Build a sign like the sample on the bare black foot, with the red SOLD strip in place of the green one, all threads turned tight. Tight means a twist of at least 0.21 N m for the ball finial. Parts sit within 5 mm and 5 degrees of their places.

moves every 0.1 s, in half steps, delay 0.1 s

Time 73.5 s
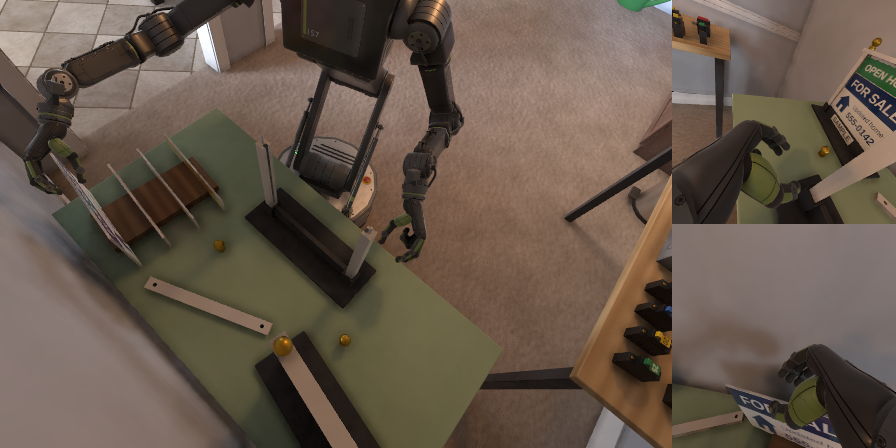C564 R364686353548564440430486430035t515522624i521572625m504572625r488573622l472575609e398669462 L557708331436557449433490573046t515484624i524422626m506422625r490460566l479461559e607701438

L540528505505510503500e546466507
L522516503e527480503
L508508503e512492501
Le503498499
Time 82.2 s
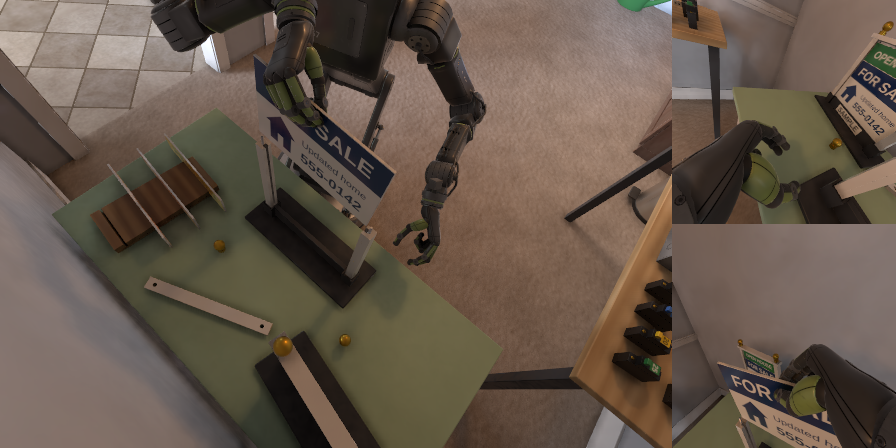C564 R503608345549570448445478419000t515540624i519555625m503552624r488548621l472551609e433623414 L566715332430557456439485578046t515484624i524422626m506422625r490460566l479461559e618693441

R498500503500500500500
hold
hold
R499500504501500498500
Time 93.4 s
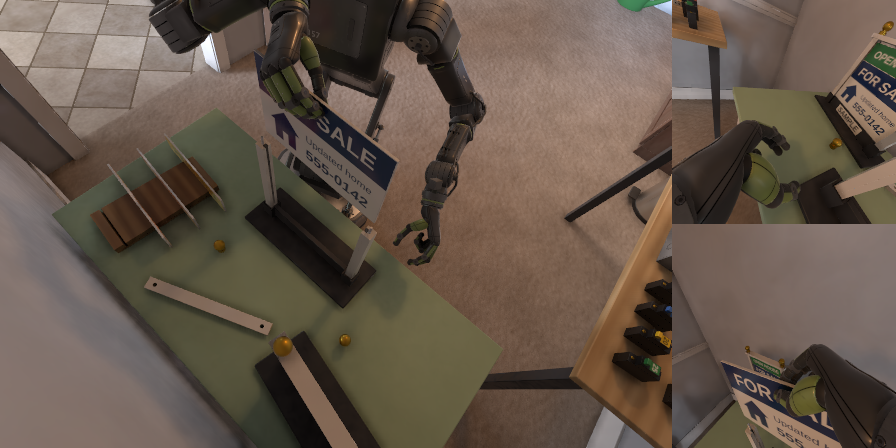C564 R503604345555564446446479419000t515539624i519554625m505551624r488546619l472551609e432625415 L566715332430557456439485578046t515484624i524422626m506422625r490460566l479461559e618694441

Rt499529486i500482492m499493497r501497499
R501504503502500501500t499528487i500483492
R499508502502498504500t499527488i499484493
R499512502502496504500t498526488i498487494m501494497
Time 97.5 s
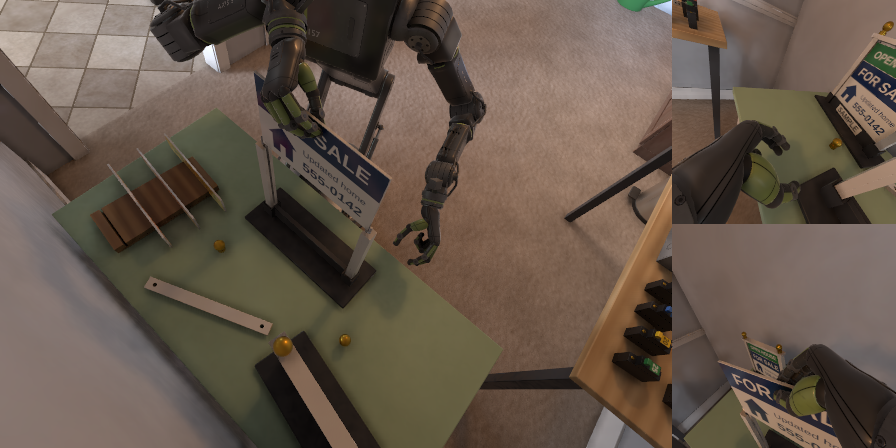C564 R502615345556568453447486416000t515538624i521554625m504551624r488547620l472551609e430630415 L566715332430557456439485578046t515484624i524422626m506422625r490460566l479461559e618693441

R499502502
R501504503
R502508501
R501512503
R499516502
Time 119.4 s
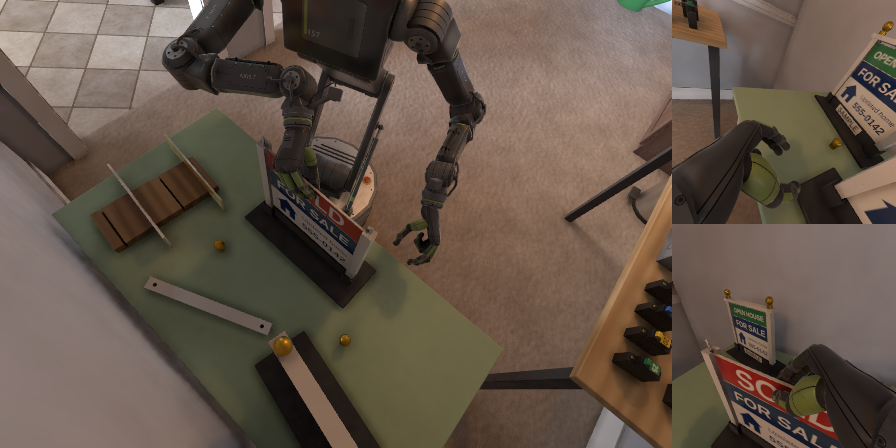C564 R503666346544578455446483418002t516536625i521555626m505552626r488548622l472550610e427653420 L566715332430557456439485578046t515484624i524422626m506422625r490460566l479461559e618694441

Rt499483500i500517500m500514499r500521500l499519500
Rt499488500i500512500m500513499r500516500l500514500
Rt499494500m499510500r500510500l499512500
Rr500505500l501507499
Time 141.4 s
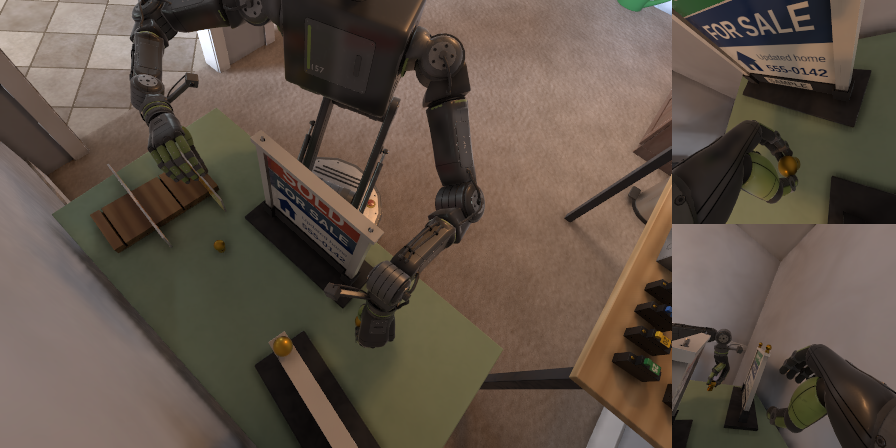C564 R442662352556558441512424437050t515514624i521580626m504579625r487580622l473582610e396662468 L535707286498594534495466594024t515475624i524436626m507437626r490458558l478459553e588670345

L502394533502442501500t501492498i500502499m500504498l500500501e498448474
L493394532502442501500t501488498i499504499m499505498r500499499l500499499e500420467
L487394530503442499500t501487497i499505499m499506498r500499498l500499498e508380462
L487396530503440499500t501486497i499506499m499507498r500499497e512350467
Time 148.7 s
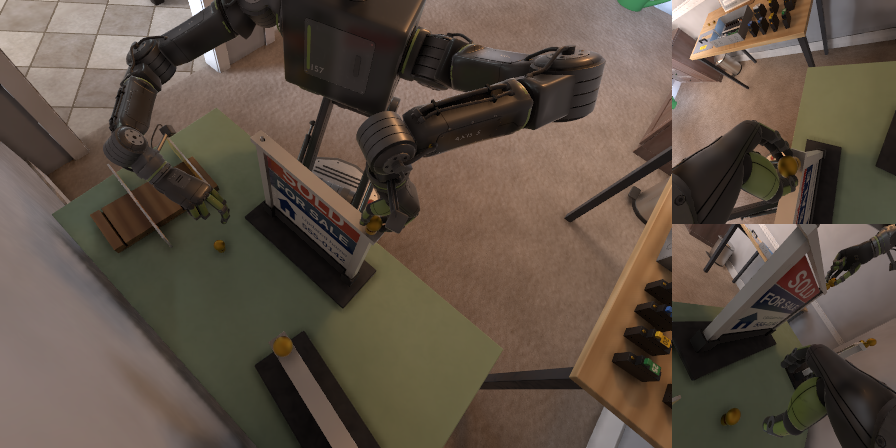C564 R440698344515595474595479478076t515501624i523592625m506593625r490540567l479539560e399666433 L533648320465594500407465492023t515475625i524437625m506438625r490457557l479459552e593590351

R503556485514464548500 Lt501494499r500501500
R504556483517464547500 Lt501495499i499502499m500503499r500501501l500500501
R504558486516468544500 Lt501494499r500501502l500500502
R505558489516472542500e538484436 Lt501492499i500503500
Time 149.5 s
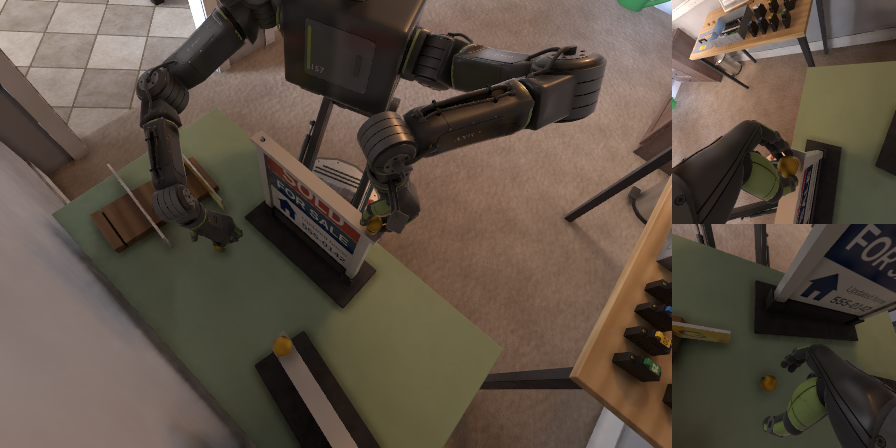C564 R439722339467594491592534522076t515501624i523592625m506593625r490540566l479539559e413663406 L533648320465594500407465492023t515475624i524437626m506438625r490458558l479459553e593589351

R501514503 Lt501496499r500501501l500500501
Li500501499m500502499r500501502l500501502
Lr500501503
Lt501492499i500502500m500503499
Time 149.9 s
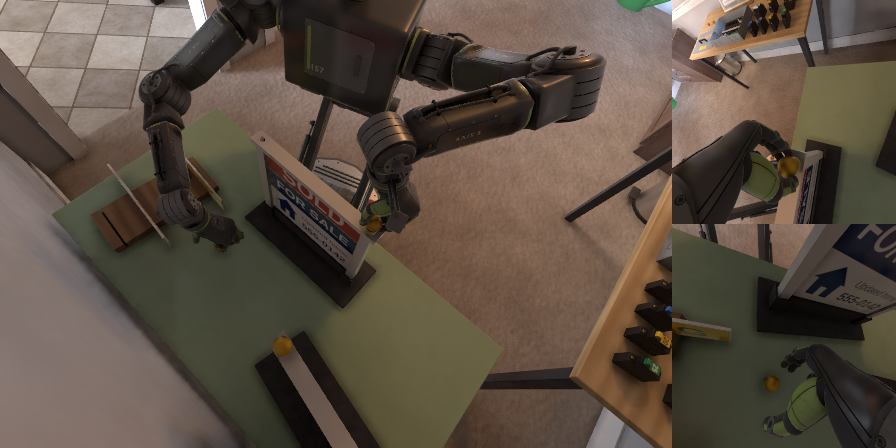C564 R439724339467594491591535522076t515501624i523592625m506593625r490540566l479539559e414664406 L533648320465594500407465492024t515476624i524437625m506438625r490458559l478460554e593589351

R500502500 Lt501488498i499504500m500504499r500500499
Lt501486497i499505499m500505498r500499497l500499498
R502504501t500508500i500492500m500492500 Lt501490498i499504499m500504498
R503514502501498498500t500512500i500488500m500488500 Lt500493499i500503499m500504499r500499498
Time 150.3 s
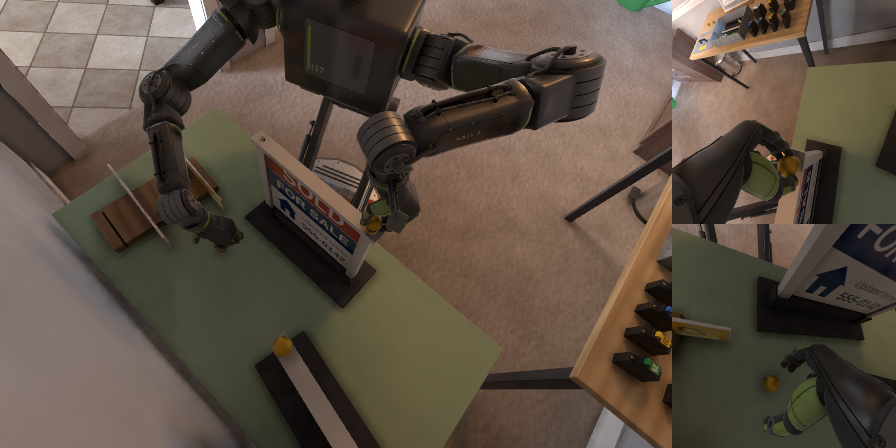C564 R439724339467594491591534522076t515501624i523592625m506592625r490540566l479539559e414664405 L533648320465594500407465492022t515475624i523437626m506438625r490458559l478459553e593589351

R504528505t500512500i500489500m500488500 Lt500495499i500502499m500503499
R504540505501498498500t500511500i500488500m500488500 Lt500495499r500500501
R502542504t500510500i500488500m500488500 Lt500496499r500501502l501501501
R502536501t500509500i500488500m500488500 Lr500501503l501501502
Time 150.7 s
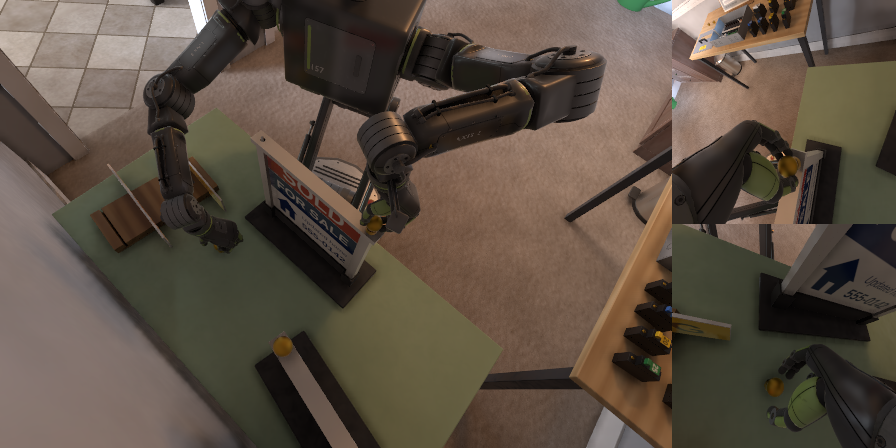C564 R440731340468594492591533524045t515516624i523576626m506576625r490540566l479539559e416666405 L533648320465594500407465492023t515476624i524437625m506438625r490458558l478459553e593589351

R500526500t500509500i500494500m500495500 Lt501493499
Rt500509500i500494500m500495500 Lt501490499i499503500m500504499r499500500
R499504502t500504499i500496499m500496499 Lt501489498i499503499r500499498l500499499
Rt501514496i499490498m500490497r500500498l500501498 Lt501492498l500499498
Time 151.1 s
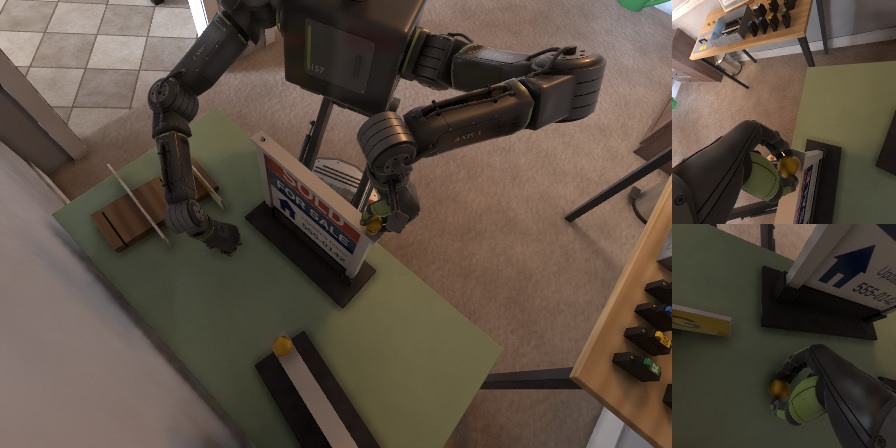C564 R440735340468594492591533524026t515526625i524567626m506567625r490540566l479539559e417669405 L533648320465594500407465492023t515475625i524437626m507438626r490458560l479460554e593589351

Rt502520493i498487496m500489496r500500497l500500497 Lt500494499i500503499m500503499
Rt502519494i499489497m500491497l501500497 Lt500495499i500502500
R501500503t501514496i499490498m500493498r500500497l501500497 Lr500501501l500500501
Rt501513497i499491498r500500497 Lt500495499
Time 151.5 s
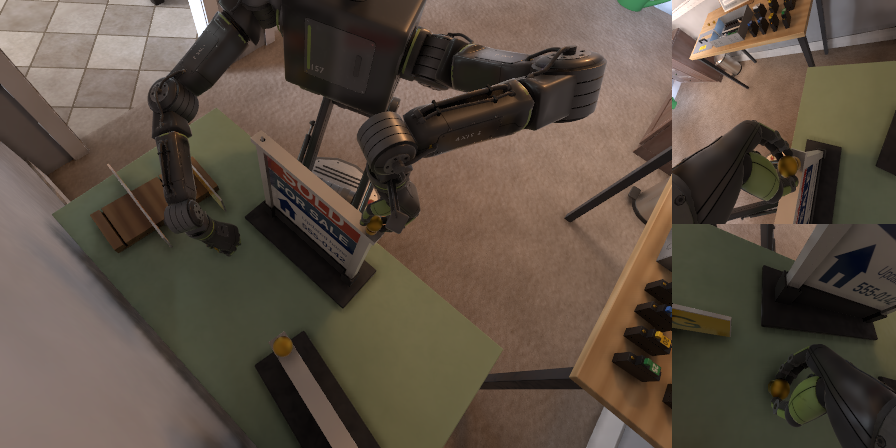C564 R440735340468594492591533524022t515527624i524565625m507564625r490540563l479539556e417669405 L533648320465594500407465492023t515476625i524437626m507438626r490458558l478459553e593589351

Rt501512497r500500497l500500498 Lt500496499r500501502l500501502
R500496500t501510498i499493498m499494498r500500497l500500498 Lm500502499
R500492500t501509498i499494498m499496499l500500498 Lt500496499r500500502l501501502
R502482501500498500500t501508498i499495498r500501497l500501498
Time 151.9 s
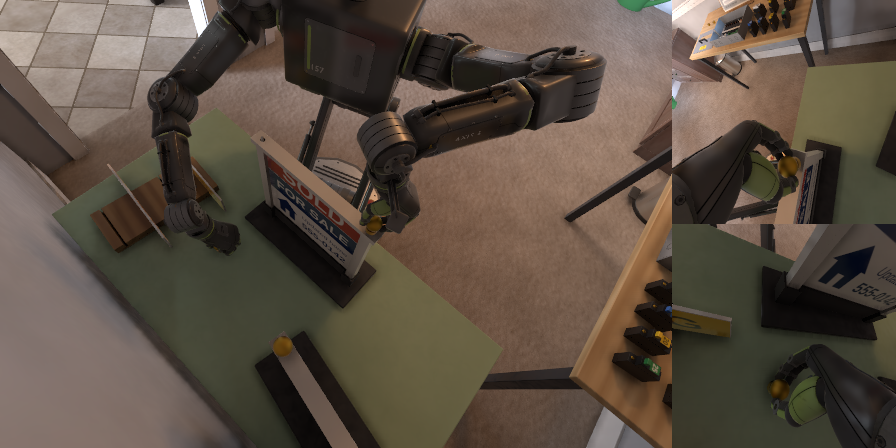C564 R440734340468594491591533524023t515526624i524564626m506564625r491540559l479539554e417669405 L533648320465594500407465492024t515476624i524437626m507438625r490459560l478460555e593589351

R503474502500494500500t501507499i499496499m500497499 Lt501493499m500503499
R507462500500486500500l500501499 Lt501491499i500503499r499500499l500500499
R513452502500474500500t501508498i499495499r499501499l500501499 Lr499500498l500499498
R519440503500462500500t501510498 Lt500493499
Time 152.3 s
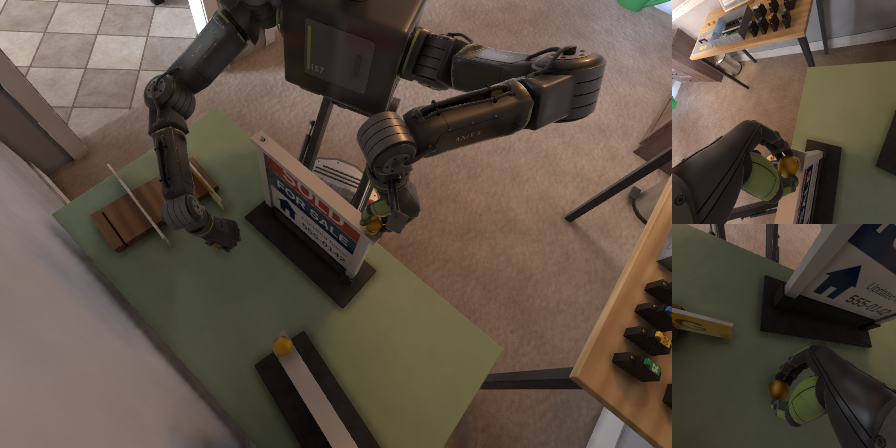C564 R441728340469594489589533531024t515526624i524564626m506564625r491541557l479540552e416666405 L533648320465594500407465492023t515476624i524437626m507438625r490459561l479460555e593589351

R524430507500452500500r499501499l500501499 Lt500495499i499502499
R528420512500446500500m500496499r500502499e496456481 Lt500496499
R526414515500444500500t501509498i499494498e495452482 Lm500502499r500500501l500500501
R521406519500446500500t501508498e494450484
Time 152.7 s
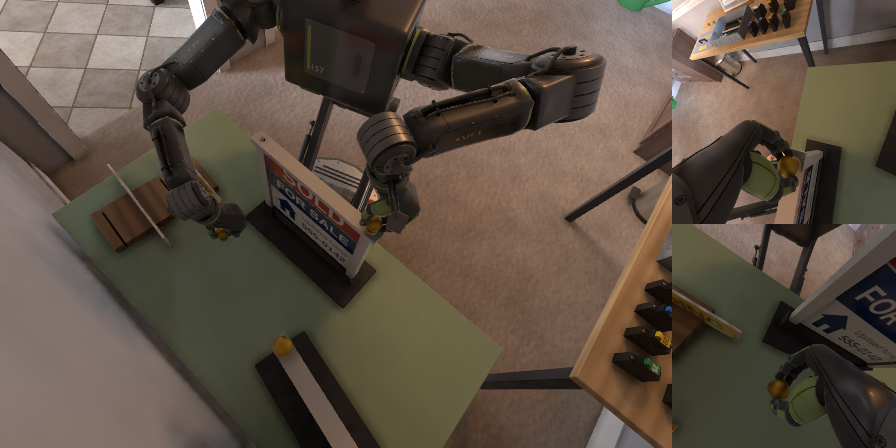C564 R447711341475594478572533561023t515526624i524565626m506564625r490542556l478542551e415660402 L533648320465594500407465492024t515476625i524437625m507438625r490459560l478459554e593589351

R518400519500448500500e492436483 Lt501492499m499503499
R516398520502450501500e491414484 Lt501489498i500503500m499504499r500500499l501500499
R514398519502450501500t502510498i499495499e491394489 Lr500499497l501499498
R513398520500452500500t502511498e496390492 Lt500491498e498502499
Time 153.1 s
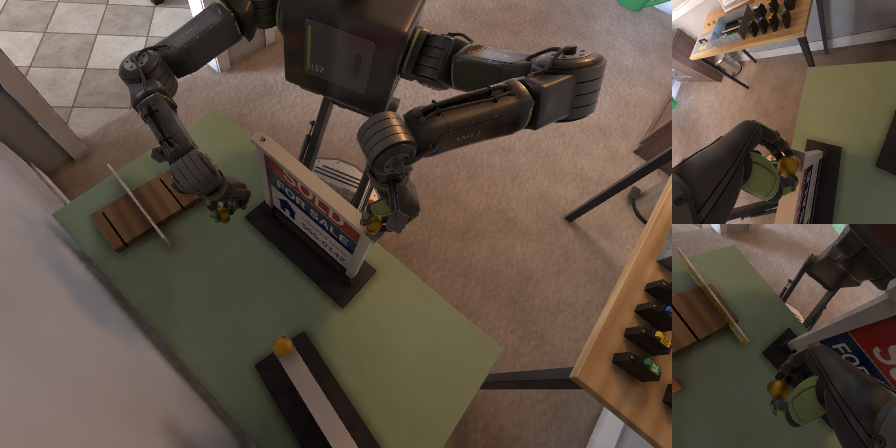C564 R451689344485594469543534584023t515525624i524564625m506564625r490543556l478542551e413646399 L533648320465594500407465492023t515475624i524436626m506438626r490459560l478459554e593589351

R515398524500454500500e500392500 Lt500494499i499503499m500504499r500499498l500499498
R518398527500454500500t501509498i499494498e507390504 Lt500495499i499502499m500503499l500501500
R521402530502452501500t500508498e512392511 Lt500496499r500500501l500501501
R526406537502452501500t500507499i499495499m500497499e518392517 Lt500497499m500502499r500501502l501501502
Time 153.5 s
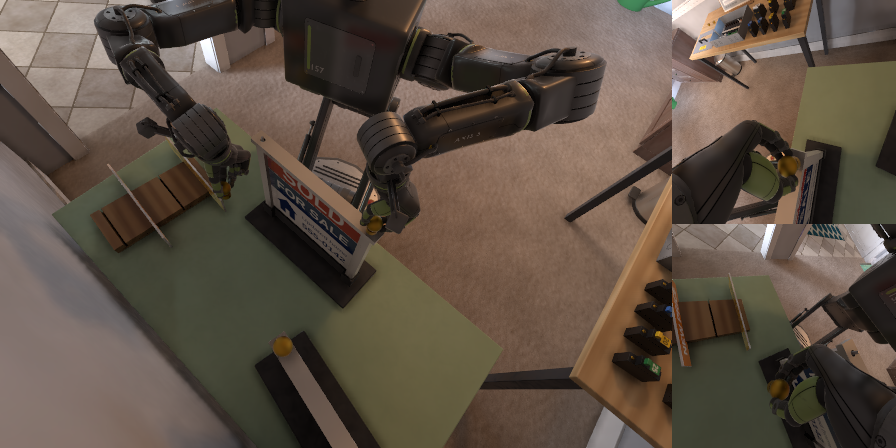C564 R455667349497594466510535593023t516526624i524564625m506564626r490543556l478542551e413622399 L533648320465594500407465492023t515476624i524437626m506438626r490458558l478459553e593590351

R532410543501452498500e521396523 Lr500501503l501501503
R537418549501452498500t501508498e519420522 Lt500494499m500503499
R543428558500452500500t500507499m500498499e517442518 Lt501491498i500503499l500500501
R549438564500454500500t500505499i499496499r500500501l500500501e516458513 Lt501488498i500504499m500504498r500499498l500499498
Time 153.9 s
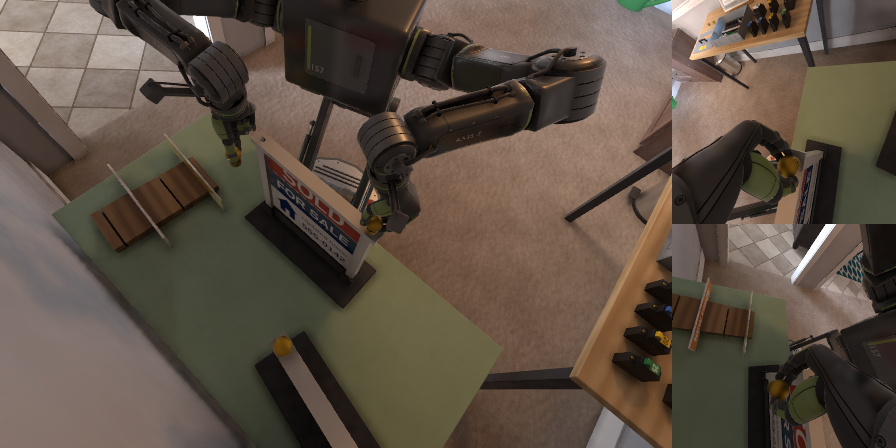C564 R463647358510594467476535591023t516526624i524564626m506564626r490543556l478542551e416602404 L533648320465594500407465492023t515476624i523437625m506438625r490459561l479460555e593590351

R551450565500458500500e515466510 Lt501489498
R545472559500466500500t500504499r500499502l501499502e514476504 Lt501491498r500499497l501499498
R534494546500476500500e509486501 Lt500492499r500499497l500499498
R522512529500486500500t500506499r500499502l501499502e504496498 Lm500504499
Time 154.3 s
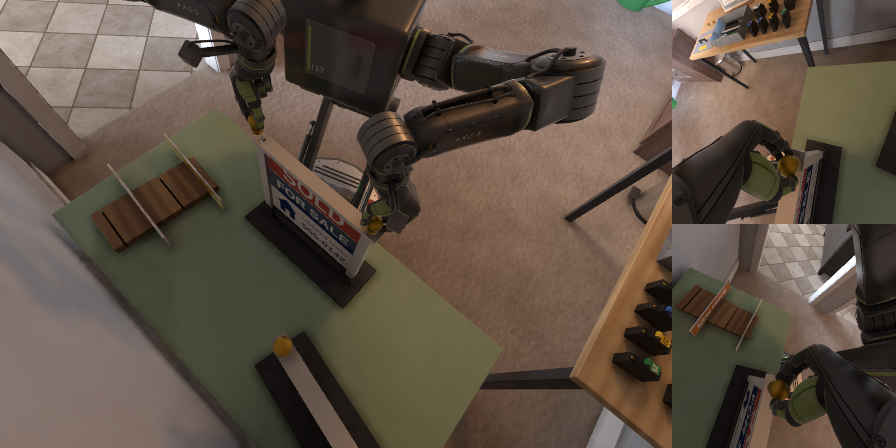C564 R474638371519594471451535580024t515525625i523564626m506564625r490542558l478541552e419594406 L533648320465594500407465492022t515475624i524437625m506438625r490458558l479459553e593590351

R511522517500492500500t501507498i500496499l500500501e502504497 Lt500493499i499503499
R504522508t501508498r499500500e499506497 Lt500494499
R501516503t501508498r500501499l500501499 Lt500495499m500503499r500501501l501501501
Rt501509498i499495499m500497499r500501498 Lt500496499i499502500r500501502l501501502
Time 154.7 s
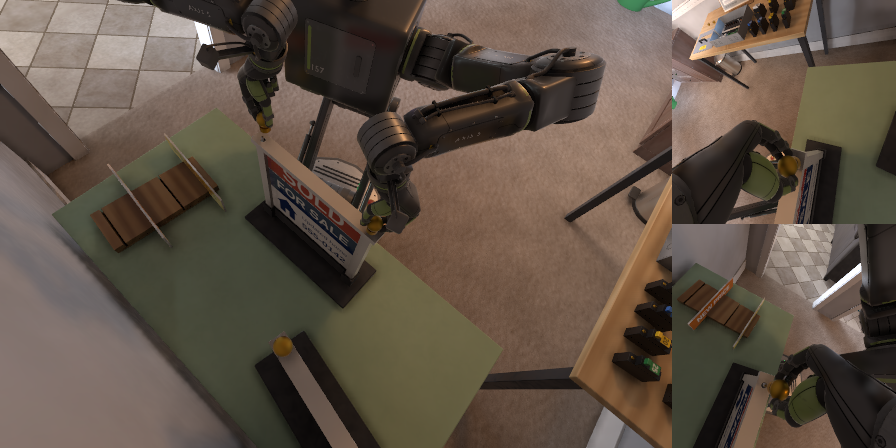C564 R476642374520594472447535577024t515525624i524564626m506564625r490542559l479541553e419595405 L533648320465594500407465492023t515475625i524437625m506438626r490457557l478458552e593590351

Rt501511497i499494498m500496498r500501498l500501498 Lm500502499r500501503
Rt501511498 Lr500501503l500501502
Rt501511498i499492498m500495498 Li500502499l500501502
Rt501513497m500494498r500500499
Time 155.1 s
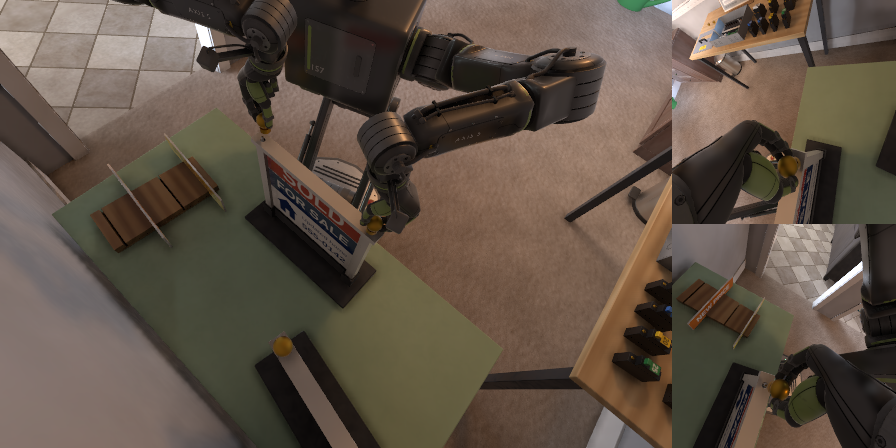C564 R476642374520594472447535577023t515526624i524564626m506564625r490543557l478542551e419595405 L533648320465594500407465492023t515476624i523437626m506438625r490459560l478460554e593590351

Lt500495499m500503499r500500501
R498502503t501511498m500495499 Lt500493499
Rt501510498i499493498m500496499 Lt501491498i500503499r500500499l500499499
R498502503t501508498i499494498 Lt501490498m500504498r500499497l501499498
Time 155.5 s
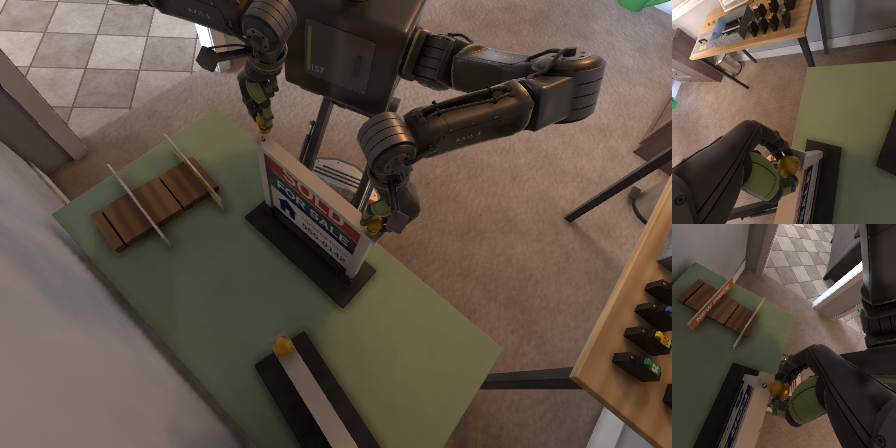C564 R476642374520594472447535577023t515526624i524564626m506564625r490543556l478542551e419595405 L533648320465594500407465492023t515476624i524437625m506438625r490459561l478460555e593590351

Rt501507499i499495499m500497499 Lt500491498
Rt501506499 Li499504499r500499498l500499498
Rt501506499i499496499m500498499r500500501l501499501 Lt500490498r499499498
R497502501501500498500t501505499r500499502l501499502 Ll500499498
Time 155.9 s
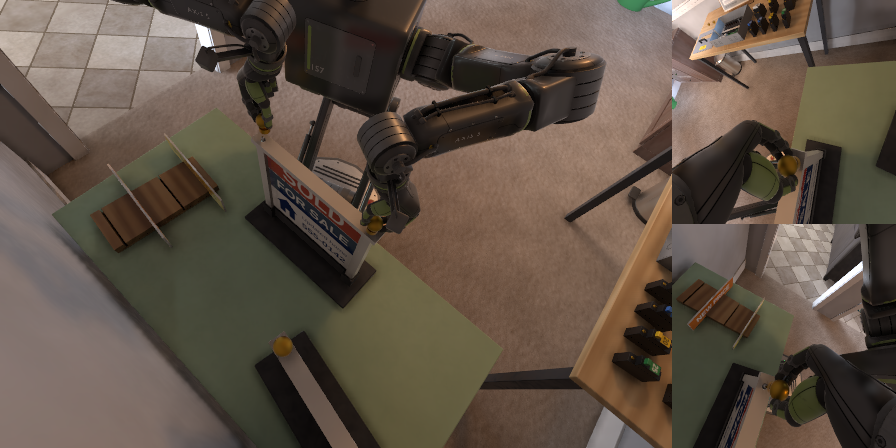C564 R476642374520594472447535577024t515525625i524564626m506563625r490543556l478542551e419595405 L533648320465594500407465492022t515475624i524437625m506438625r490458558l478459553e593590351

R495504497t501504499r500499502 Lr500499498
R493506493503500499500r500499502l500499502 Lt501491498
R494510491504500498500t500506499r500500502
R496512492t500509499r500500501
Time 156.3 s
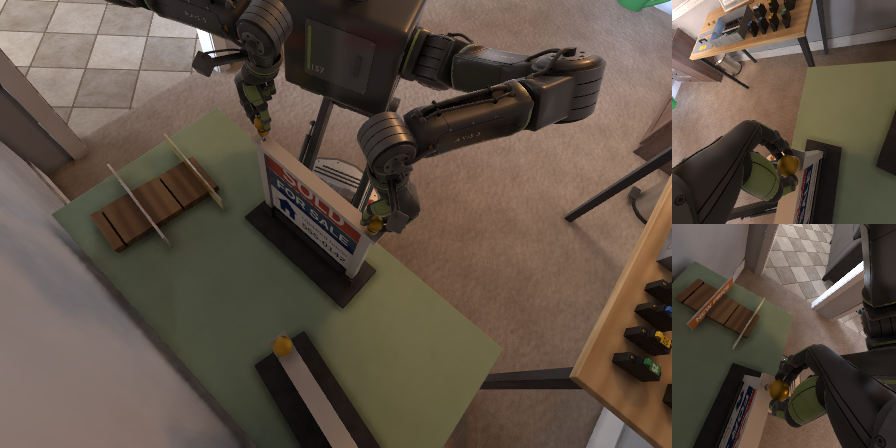C564 R475643373521594474447534578024t515524624i524563626m506563625r490541559l478540553e418596405 L533648320465594500407465492022t515475624i524436625m506438625r490457556l478458551e593590351

R497514498t501511498i499495499m500497500r500501499l500501499
R499514502t501509498m500497499r500501498
R501512503t501506498i499495498m500497499
R501510503t501504499i499496499m500498499
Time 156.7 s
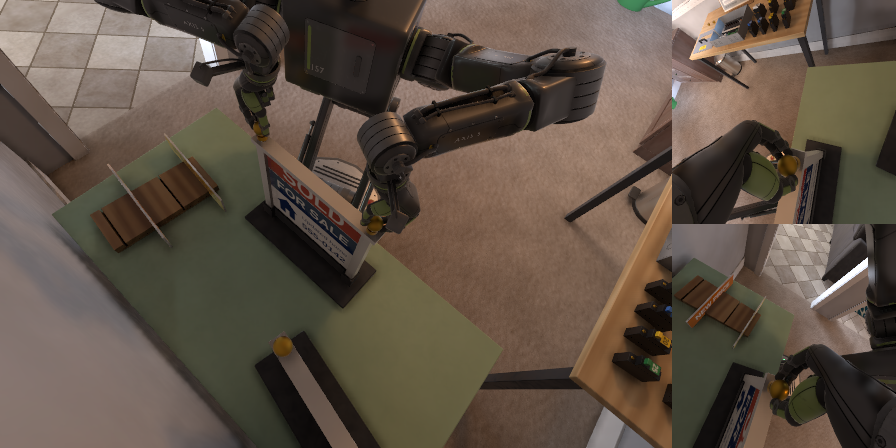C564 R474646372522594474447534578023t515525624i524564626m506564626r490542558l478541553e418598404 L533648320465594500407465492022t515475624i524436625m506438625r490457556l478458551e593590351

R499508504r500499501l501500501
Rt501508499i499496499m500497499
R499502502t501510498i499495498r499500500l501500500
Rr499501498l500500499
Rt501508499
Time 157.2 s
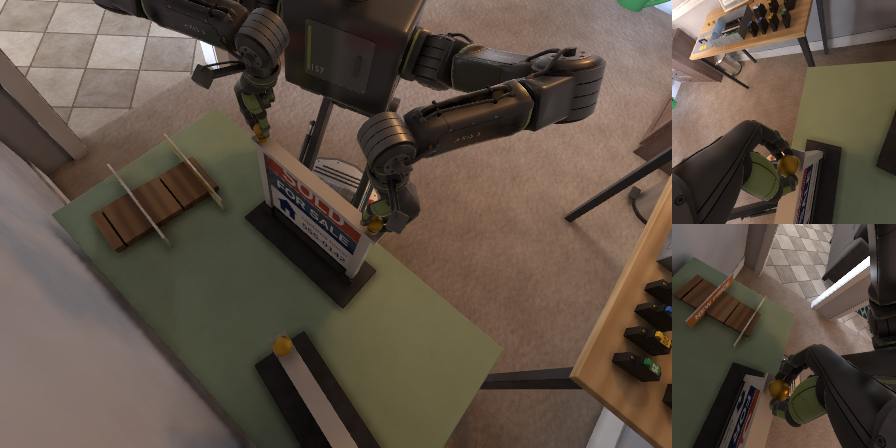C564 R474647372522594474447534578023t515525624i524564625m506564625r490542558l479541553e417599404 L533648320465594500407465492022t515475624i524436625m506438625r490457556l478458551e593590351

Rt501509498l500500499 L499502502501502498500
R501502503500518500500 L499502502500518500500
R502502504500540500500e503486507 L500502500499540502500
R504502505501570503500 L501502498499568502500
R506502506501596503500e502478516 L499502497497594501500e524508504
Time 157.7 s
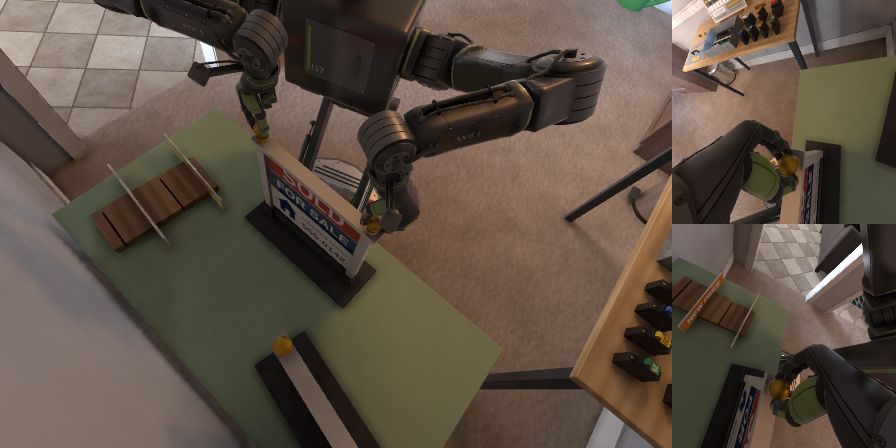C564 R475647372518594471459534585023t515526624i524564625m506564625r490542557l478541552e417598404 L533648320465594505407465506022t516475624i524436625m506438625r490457556l478458551e594590351

R507502504501610503500t502510498i499494499m500496499r500501499l500501499e498476521 L498502496497608501500t499490498i499505499
R508502503501614503500e496476524 L497502498497612501500
R506502502501614503500t502509498e494476527 L494502498497614501500t499491498
R506502499499612502500t502508498 L494502501497614501500
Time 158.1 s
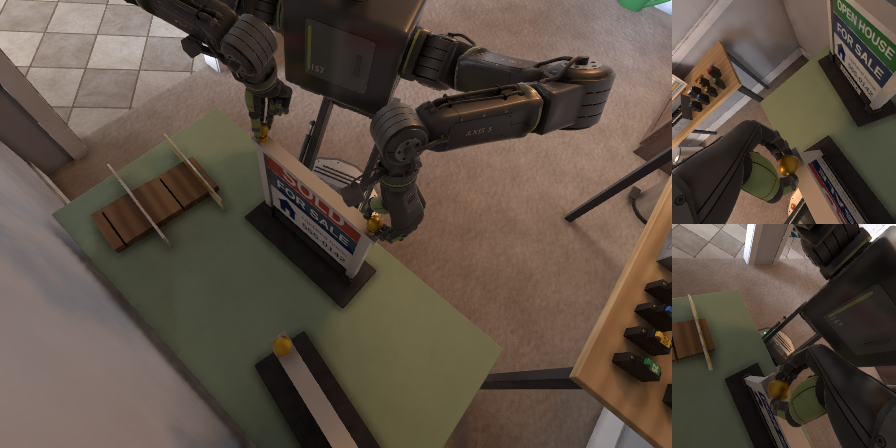C564 R475647372491595469529533590023t515525624i524564626m506564626r490543556l478542551e417594408 L533648320477593527437464569022t516475624i524436626m506438625r490457556l478458551e600594351

R506502499499612502500t502507499i499495499m500497499e493472536 L493502503498612499500
R504502498499614502500 L493500503498612499500
R501502498499614502500t502506499i499496499r500499501l501499501e499462545 L495500504497614501500t498492499m500504499e520524499
R499504497499612502500m500498499 L494502506497614501500i499504499
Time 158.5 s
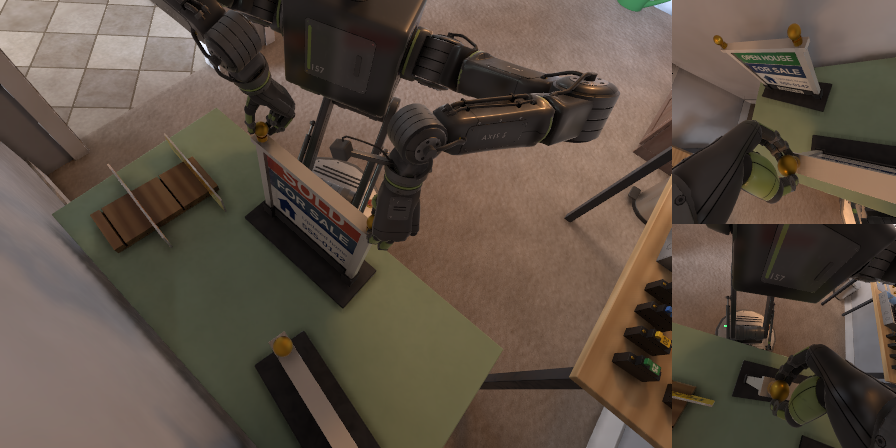C564 R475647371469594487586534538024t515525624i524563626m506563626r490543556l478542551e416588415 L533648320504594535510465593022t516475624i524436626m506438625r490457556l478458551e606600351

R499502497497612501500t502505499i500497499r500499502l501499502e513454549 L494502508500612500500
R498502496498612499500r500499502l501499502e523448552 L496502507500612500500t499494499i500503499m500504499
R497502498500610500500r500499502 L497502508500610500500t499496499m500503499r500501501l500501501
R496502499500606500500t503508499i499497499e542446545 L499502509500606500500i500502499r500501503l500501502e487514487
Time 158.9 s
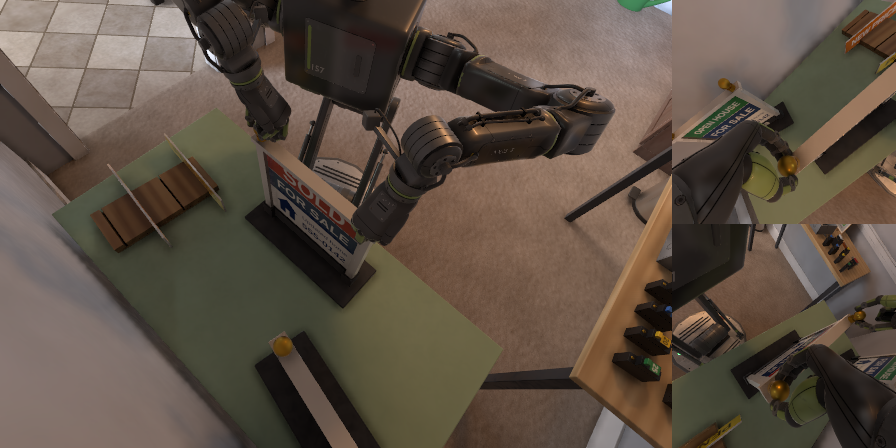C564 R475647371469594515585534461024t514524624i524563626m506563625r490542558l479541553e419578425 L532648320528594520576465555023t515475625i523436626m506438626r490457556l478458551e608606349

R496502499499602502500i499496499m500497499e538456537 L499502509500604500500t500497499m500502499r500502504l501501503e483510486
R494502501499602502500r500501499e527472525 L502502508498604499500r500501504l501501503e479510484
R493502500499604502500l500501499e514486512 L502502508498604499500t500494499i500503500
R492502502499606502500t502506499i499496499m500498499e503498499 L502502508500606500500t499491498i499504499m500503499
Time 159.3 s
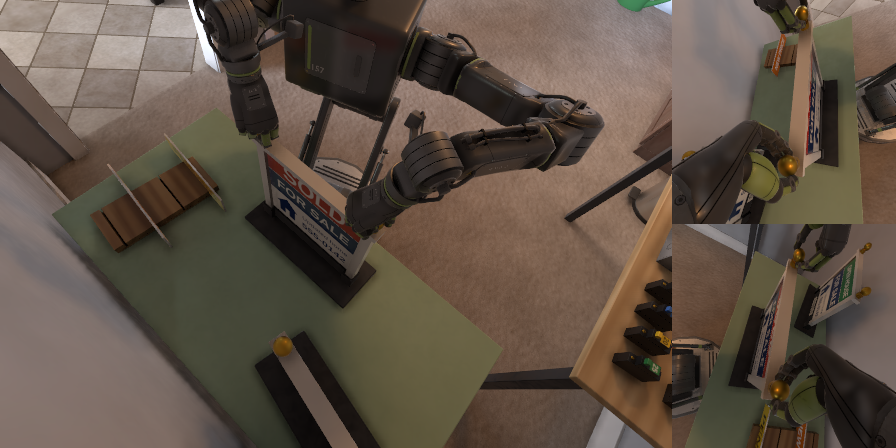C564 R475647371488594533534535413024t515525625i524563626m506563625r490541559l479540554e426570433 L533648320534594495593466485023t515475624i524436625m506438625r490459560l479460554e605609346

R493502503499608502500t502505499i499497499e492510487 L504502508501608498500t499489498i499505499m500504499r499499498l500499499
R495502504498610499500r500499501l501499501e488518475 L506502506501610498500t499491498l500499498
R495502504498612499500m500498500e500510474 L506502506500612500500t499493499r500500497
R494502506499614502500t502507499e522494478 L507502504500612500500t499494499i500504499m500503499r500499497l500499498
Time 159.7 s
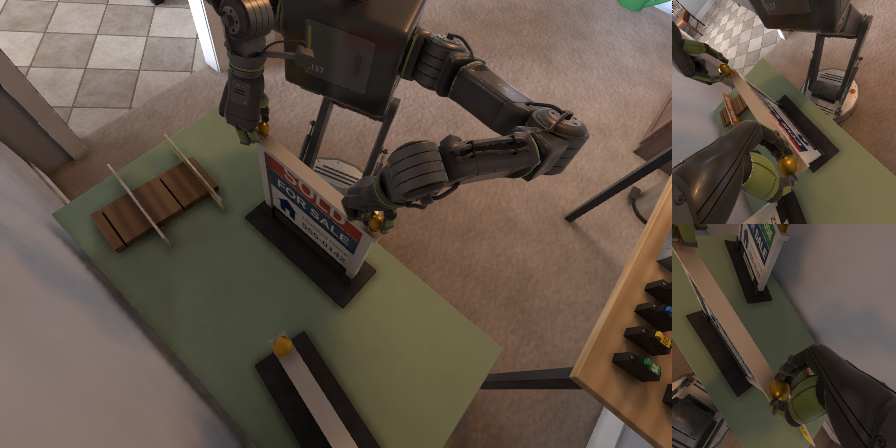C564 R474647371515594532461535415024t515524625i524563626m507564625r490542559l479541553e425571430 L533648320520594472553466423022t515474624i524436626m506438626r490458560l478459554e599611342

R497502508501614503500t502508498i499496499m500497499e529490478 L508502503498612499500t499495499r500500499l500500499e476482496
R499502509500614500500t502507499r500501499l500501500e530490479 L507502500498614499500t499496499i500503499e480452508
R497502508500606500500e525494481 L504502501501606498500m500502499r500501502l501501502e485440516
R498502506500586500500l500501499e523494487 L504502501501584498500t500497499r500501503
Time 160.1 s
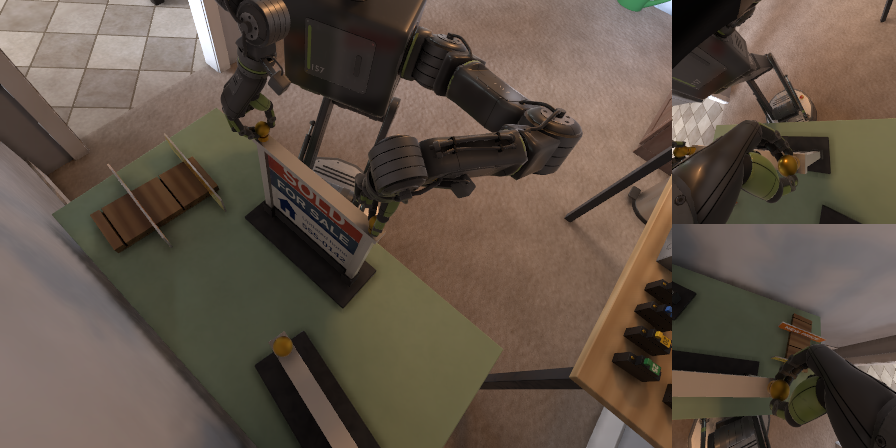C564 R474647372533594510410535473024t515525624i524564626m507563625r490541559l479540554e430570425 L533648321492594466478465409023t515475624i524436626m506438625r490458558l478459552e595607342

R499502504500560500500 L503502499501558498500t500495499l501501502
R501502503499530502500 L500502500500530500500t500493499i499503499m500503499e497496501
Rt502506499m500498499 Lt500490498i499504499m500504499r500499499
R501502503500500500500 L501500503t500489498r500499498l500499498
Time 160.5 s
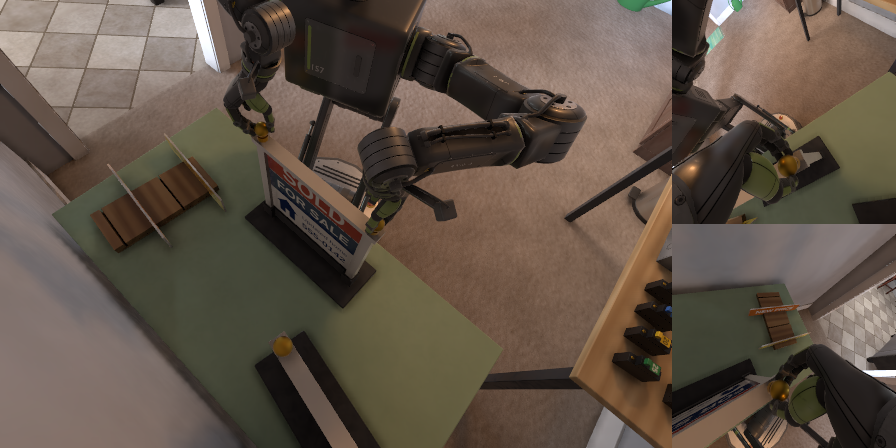C564 R474647372534594494408534517024t515525625i523564626m507563625r490542559l478541553e434569423 L533648320478594474440466428023t515475624i524436625m506438625r490459561l479460555e593603343

Rl500499501 Lt500491498r500499497
Rr500500501 Lt500492498m500503499l500499498
Rt502505499i500497499 Lt499494499i499504499
R499502502500482500500t501502500i500498500m500499500 L499502502500484500500t500497500i500502500m500501500
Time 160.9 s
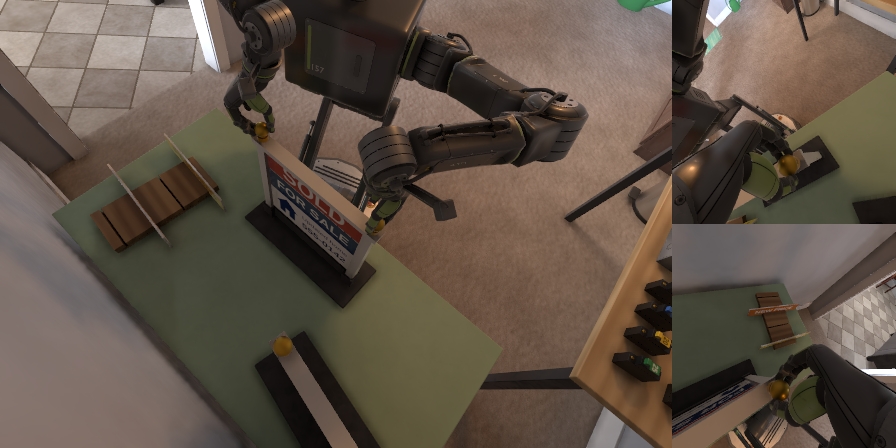C564 R474647372534594494408534517024t515525625i523564626m507564625r490542559l478540554e434569423 L533648320478594474440466428022t515475624i524436625m506438626r490458558l478459553e593603343

R500502500500460500500t500499500i500501500m500501500r500500499l500501499 L498502503500460500500t500501500i500499500m500499500r500500501l500500501
R499502497500430500500t499497500i499503500m500503500 L495502504500430500500t501502500i500497500m500497500e502492504
R501504496500404500500t499496500i500505500m500505500 L493502503500404500500t501504500i500495500m500496500
R502504497501392498500t499492500i500511500m500510500r500500502l500500502e450534507 L493502503500392500500t501508500i500490500m500487500r500500502l500500502e513488509
